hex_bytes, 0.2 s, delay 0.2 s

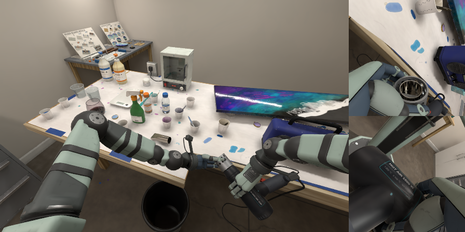R 250 552 241, 5 98 21, -79 17 -59, 60, tips 17 4 104, 19 82 106, 3 71 105, -11 67 104. L 190 510 328, 97 -16 -17, -22 -83 -50, 44, tips 16 -9 105, 18 -65 105, 4 -67 105, -10 -64 102. Base. Head 18 40. Camera 1469, 0 65 76, 100 0 0

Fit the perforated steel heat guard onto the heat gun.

8008008008008008007658008008008008008008008008008008008007D67FA82C800800800A43800800800800800800800800800800800800800800800800800
